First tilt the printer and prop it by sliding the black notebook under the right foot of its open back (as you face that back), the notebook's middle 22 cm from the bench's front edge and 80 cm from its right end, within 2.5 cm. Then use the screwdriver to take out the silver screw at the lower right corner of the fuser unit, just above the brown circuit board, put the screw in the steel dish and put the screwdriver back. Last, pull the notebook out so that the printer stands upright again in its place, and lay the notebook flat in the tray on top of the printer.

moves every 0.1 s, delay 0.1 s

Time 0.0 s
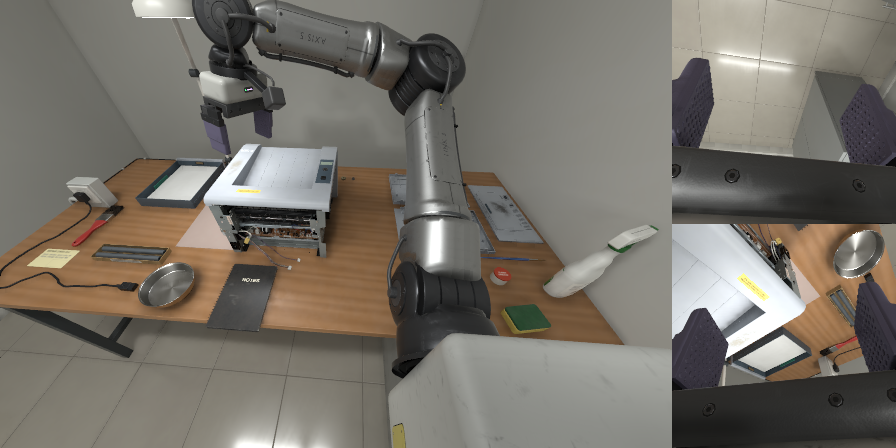C545 R457548361486599497450491414094e542525373 L430545255505599514600496493094e455511172 E414545

hold
R500498500 L500498500
R500494500e500494500 L500494500e500494500
R500489500e500488500 L500489500e500488500
R500483500e500483501 L500483500e500482500
R500479500e500479500 L500479500e500480500
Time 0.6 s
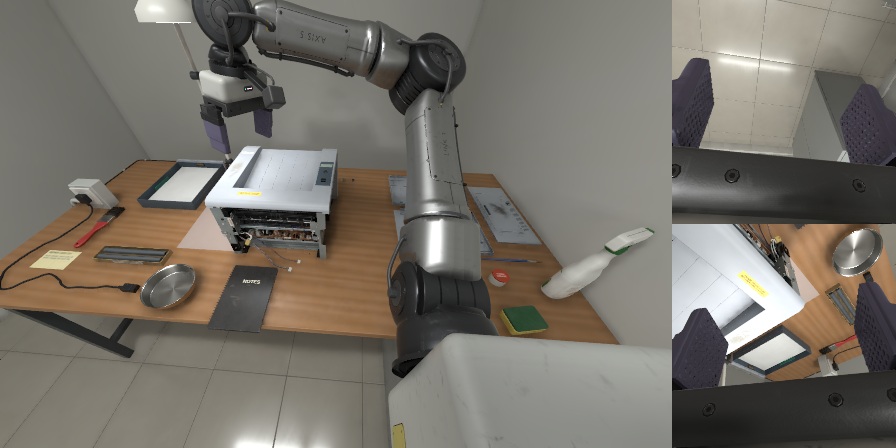C545 R457548361486599497450491414094e542525373 L430545255505599514600496493094e455512172 E414545

R500473500e499475499 L500473500e501477501
R500473500e499475498 L500473500e501476501
R500475500e500476499 L500475500e501477501
R500478500e500478500 L500478500e500478500
R500479500e500478500 L500478500e500478500
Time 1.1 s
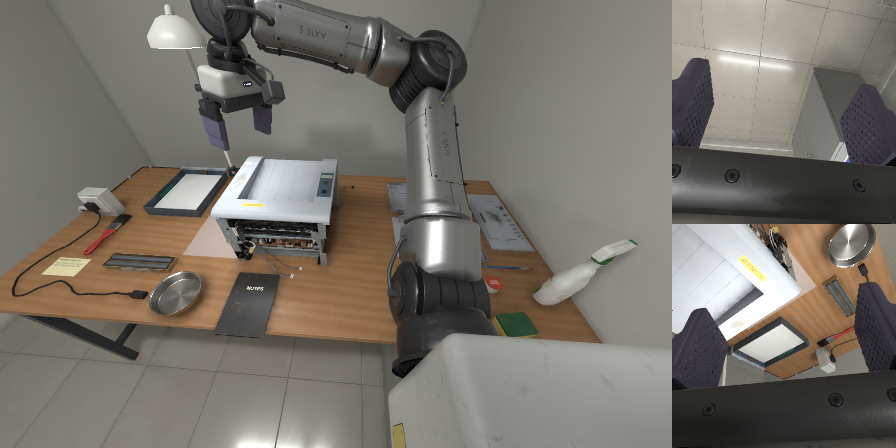C545 R457546361486599497450491414094e541525372 L430543255505599514600496493094e455512172 E414545

R500480500e500479501 L500479500e499479500
R500479500e500478500 L500479500e500478500
R500478500e500478500 L500478500e500478500
R500478500e500478500 L500479500e500478500
R500478500e500479500 L500479500e500479500
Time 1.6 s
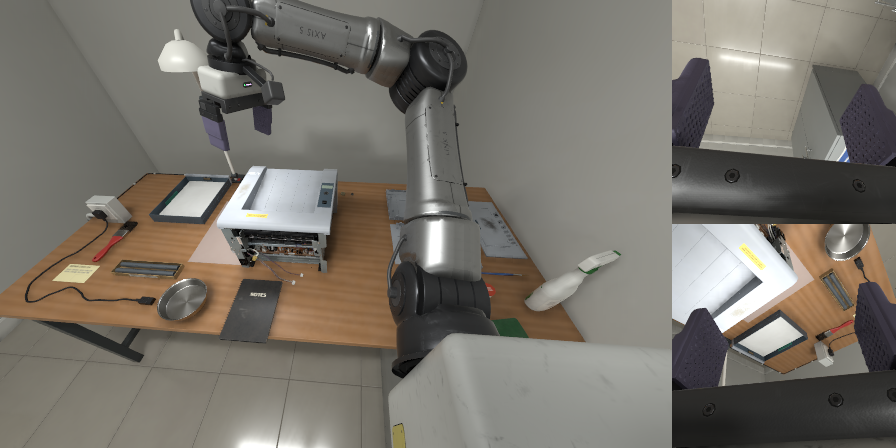C545 R457547361486599497450491414094e541525372 L430543255505599514600496493094e455512172 E414545

R500480500e500480500 L500480500e500480500
R500480500e500480500 L500479500e500480500
R500480500e500479500 L500480500e500479500
R500478500e500478500 L500479500e500478500
R500479500e500478500 L500479500e500478500
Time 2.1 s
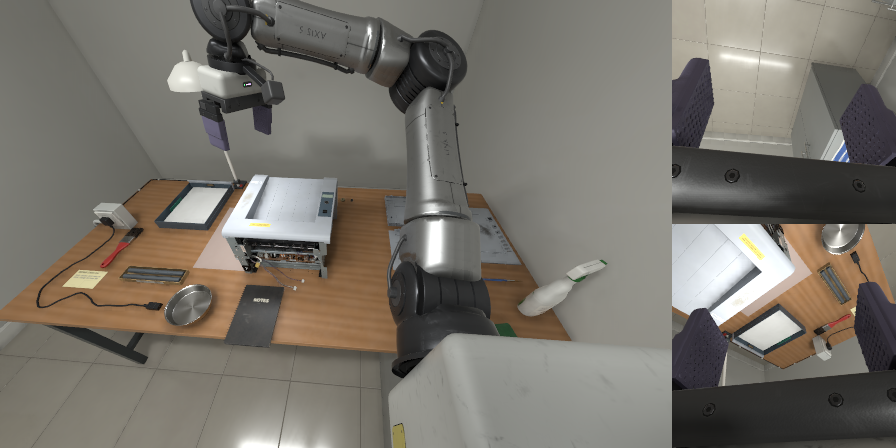C545 R457547361486599497450491414094e541525372 L430543255505599514600496493094e455512172 E414545

R500479500e500479500 L500479500e499479500
R500479500e500479500 L500479500e500479500
R500480500e500480501 L500480500e500479500
R500485500e500482502 L500484500e499480499
R500491500e500489502 L500491500e498487499
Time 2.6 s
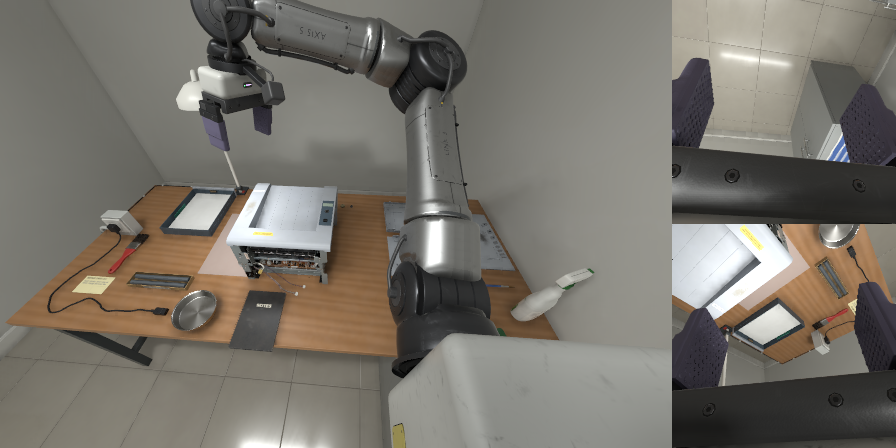C545 R457547361486599497450491414094e541525372 L430544255505599514600496493094e455512172 E414545

hold
hold
hold
hold
hold
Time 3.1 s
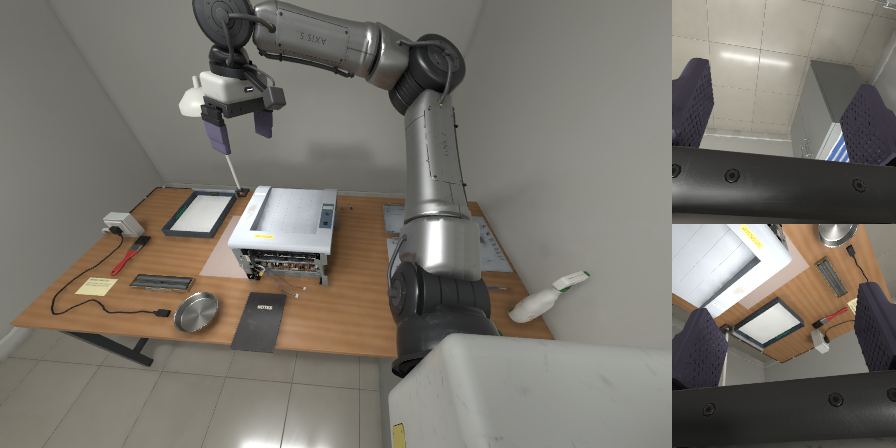C545 R457548361486599497450491414094e542525373 L430545255505599514600496493094e455511172 E414545

B500499499
B500495492
B500487480
B500478466
B501470453
B502463442
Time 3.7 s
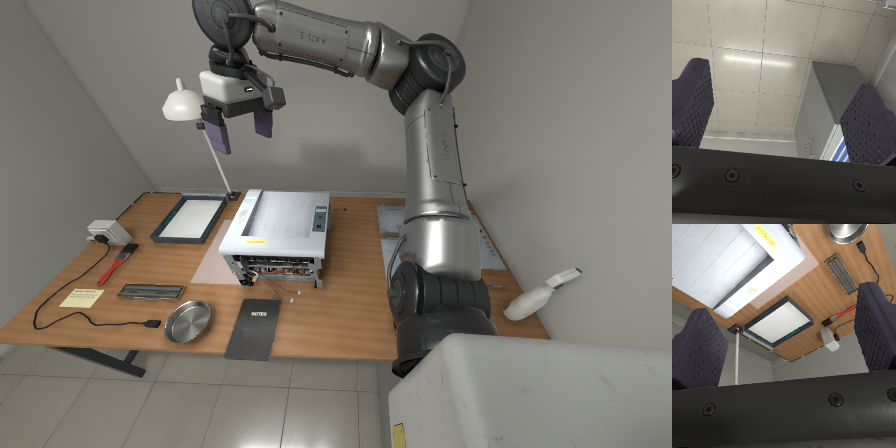C545 R457548361486599497450490414094e542525373 L430545255505599514600496493094e455511172 E414545

B503457433
B506452427
B509449422
B512448419
B515448419
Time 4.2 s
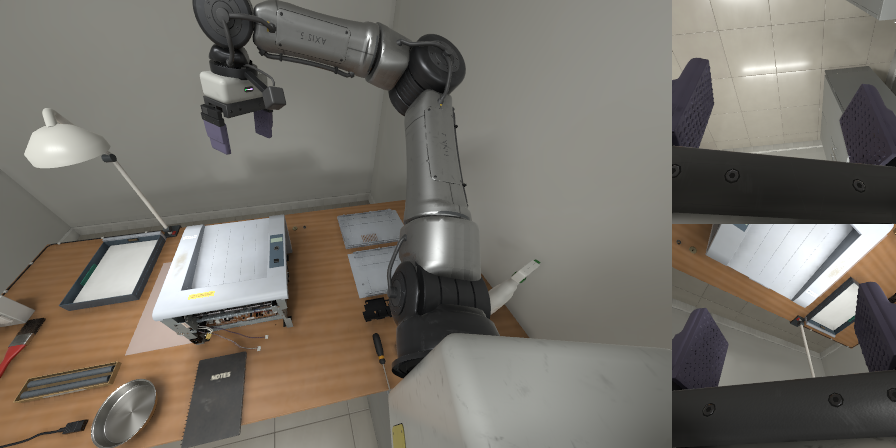C545 R457548361486599497450490414094e542525373 L430545255505599514600496493094e455511172 E414545

B518451421
B519455426
B520461432
B519467441
B516473451
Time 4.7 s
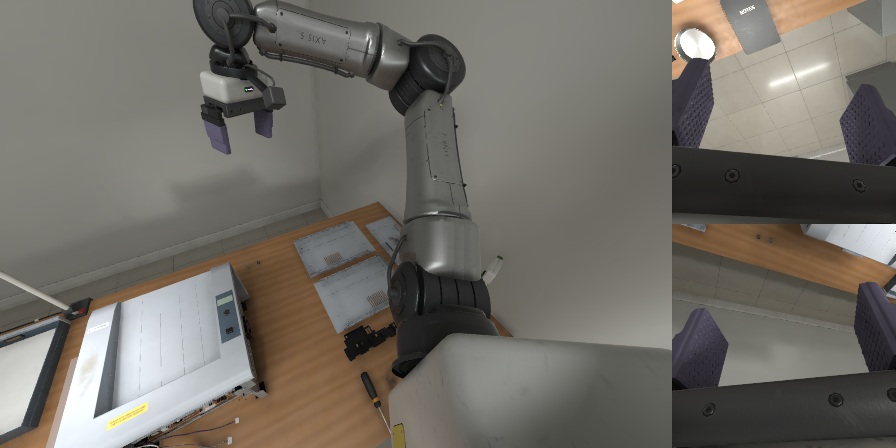C545 R457548361486599497450490414094e542525373 L431545255505599514600496493094e455511172 E414545

B513480463
B509488475
hold
hold
hold
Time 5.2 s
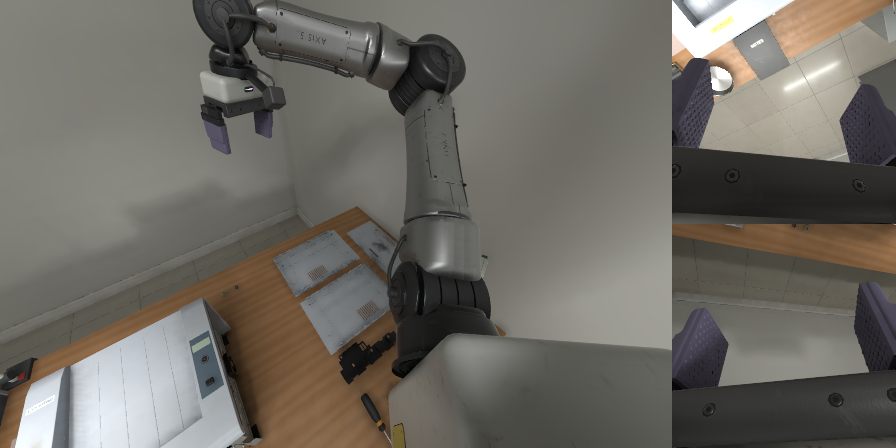C545 R457548361486599497450490414094e542525373 L430545255505599514600496493094e455511172 E414545

hold
hold
hold
hold
E504501
E519504
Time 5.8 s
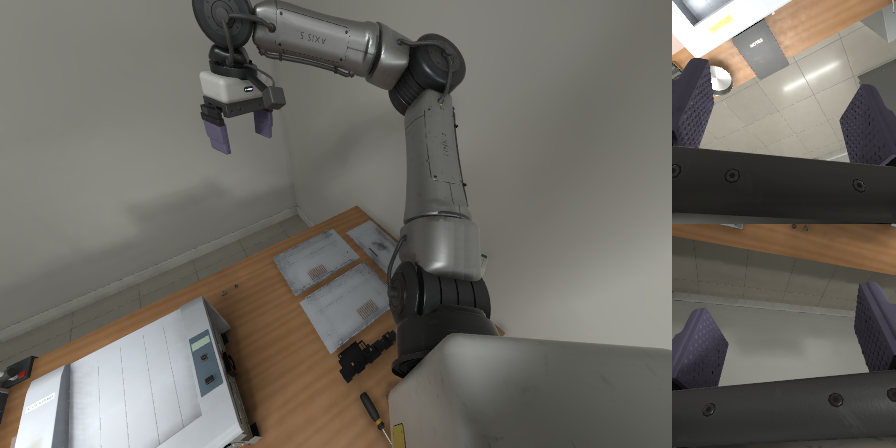C545 R457548361486599497450491414094e542525373 L430545255505599514600496493094e455511172 E414545

E544508
E574514
E603519
E629524
E650528
